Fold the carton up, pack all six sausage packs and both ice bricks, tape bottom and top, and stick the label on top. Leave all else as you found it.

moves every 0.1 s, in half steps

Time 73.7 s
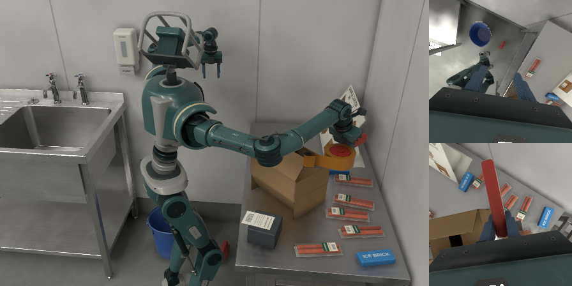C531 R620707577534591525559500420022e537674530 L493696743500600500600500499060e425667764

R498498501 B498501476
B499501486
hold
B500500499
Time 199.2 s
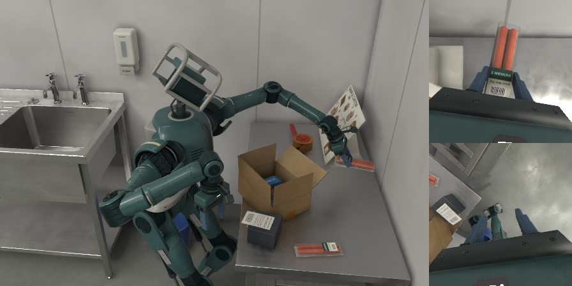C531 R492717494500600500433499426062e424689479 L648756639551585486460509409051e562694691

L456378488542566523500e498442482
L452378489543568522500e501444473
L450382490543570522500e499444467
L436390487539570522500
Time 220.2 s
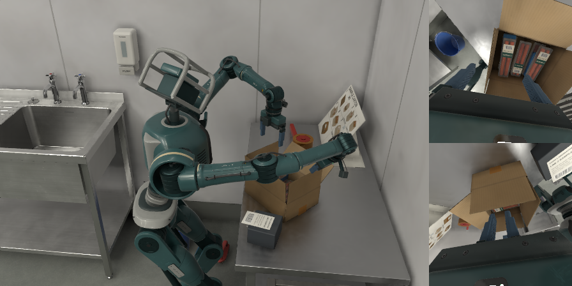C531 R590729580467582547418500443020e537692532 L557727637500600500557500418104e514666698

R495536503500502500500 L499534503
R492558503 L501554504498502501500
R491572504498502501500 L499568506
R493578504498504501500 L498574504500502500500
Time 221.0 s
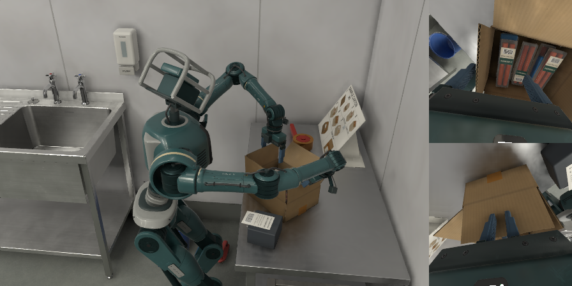C531 R584751587468582547417499445020e537701524 L559747634500600500556500417104e521673695

R464532555 L533506452e534500453
R473552539 L535518448
R485560524 L534528446
R495558511 L531540448
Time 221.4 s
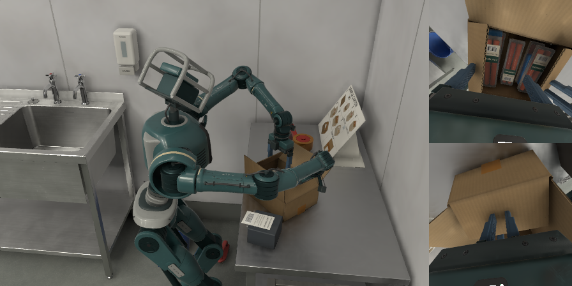C531 R578758596468582548417499445021e537704524 L565750624499600501556501417105e529674685

R499546503 L525550455
R502530499 L518558466
R504512495 L511562476
R508482490 L506554487
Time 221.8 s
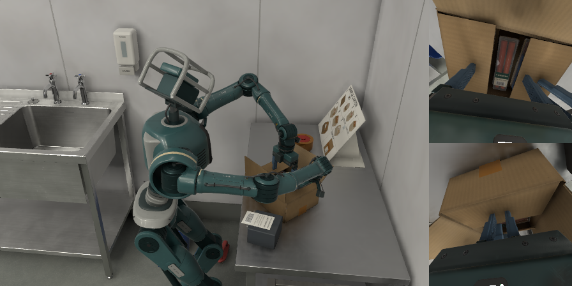C531 R578763596468582548417499445021e537707525 L569761617499600501555501417104e535680677

R512450482 L503542493
R516406477 L502524496
R513384470501500497500 L501512497
R490388463499502488500
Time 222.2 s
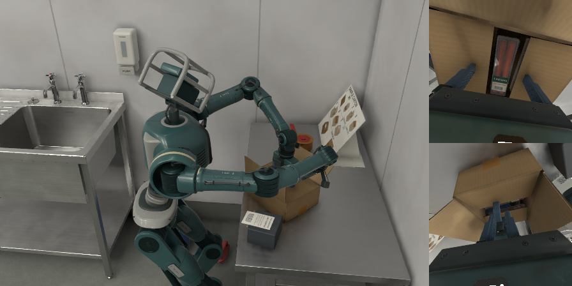C531 R580746592469582547417500445020e536698522 L570766617500600501556501417104e536683676

R461408459498504479500
R437444460497504473500
R426478465497504471500
R420498469496504469500
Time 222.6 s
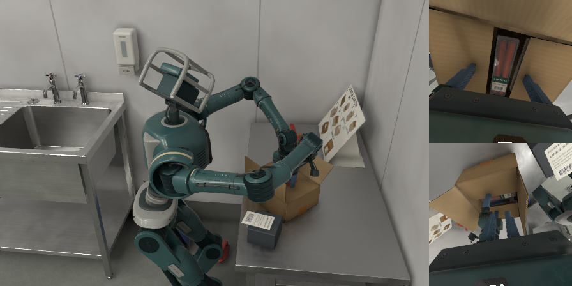C531 R569733584486587546416515447020e527688501 L570766617500600501556501417104e536683676

R410500469496504464500
R401502467496504462500
R408532484497502466500
R425570507497502473500
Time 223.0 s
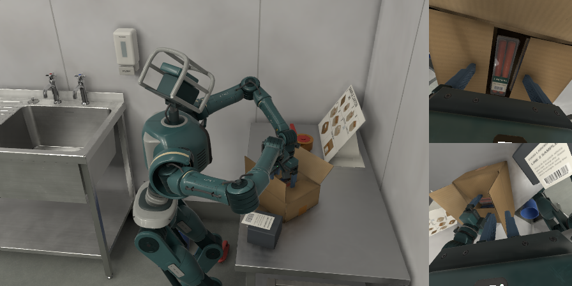C531 R549735578512589544421536450020e514684484 L570766617500600501556501417104e536683676

R453566517497502485500e499504496
R479530509499500496500e502498503
hold
R500500500
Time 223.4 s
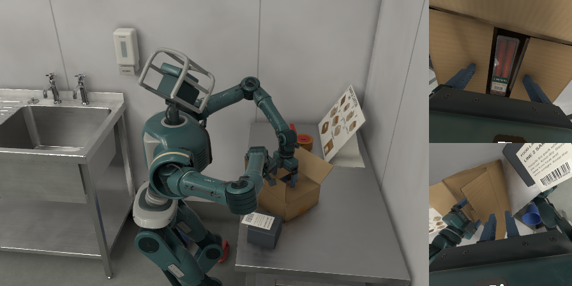C531 R543744580518588543424541450020e514684484 L570766617500600501556501417104e536683676

hold
R514504510
R533508521
R549508530
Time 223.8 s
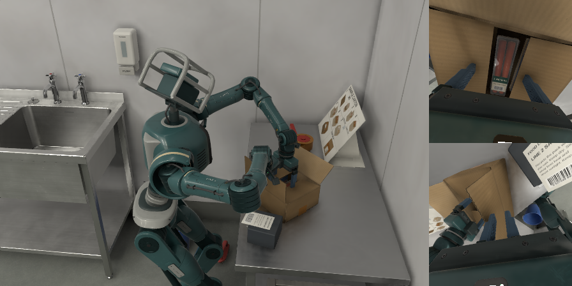C531 R547745583518588543424540449020e516685487 L570766617500600501556501417104e536683676

R555504536
R555508536
R558514536502500499500
R554522534
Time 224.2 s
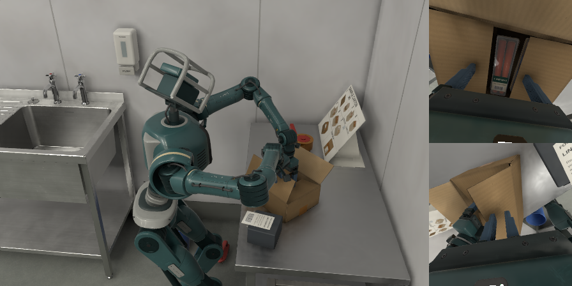C531 R557747589517589543423540449019e524686495 L570766617500600500556500417104e536683676

R544526531
R529518522 L497486499
R515506512 L498458501
L501422502e483462511
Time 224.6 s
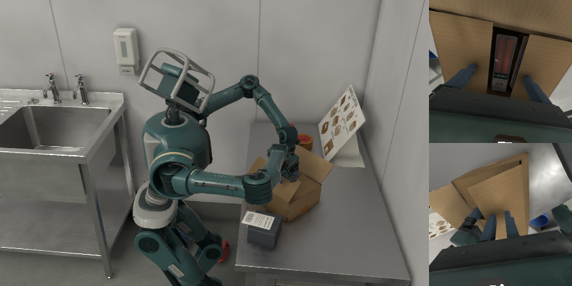C531 R563750593518588543424540450020e527689500 L570760616500600500556500417104e535681677

L504392502e476448511
L516376509e475448509
L527378518498500501460e478456507
L555416536498500501460
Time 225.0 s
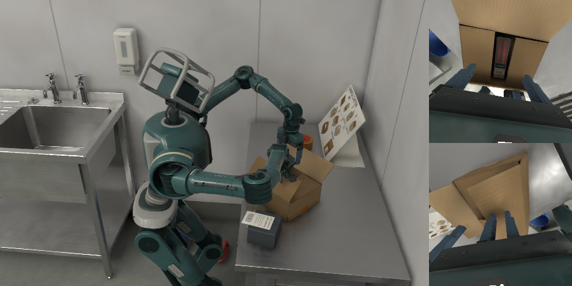C531 R563750594518588544424541450020e527689500 L574735619500600499556499417100e530671678

L587464555499500503460
L608498565498500504465
L612508567498500504500
L601524562
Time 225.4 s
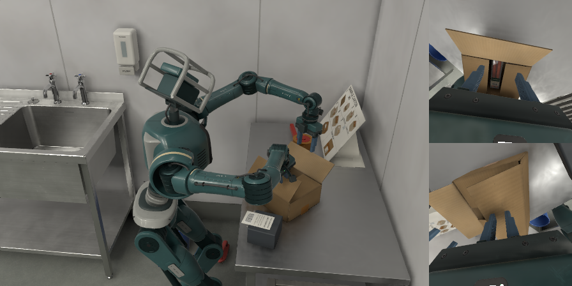C531 R563750594518588544424541450020e527689500 L596733633497600498556500417064e534676675

L590542556500500500500
L570566544500500500500
L542600527
L512598507
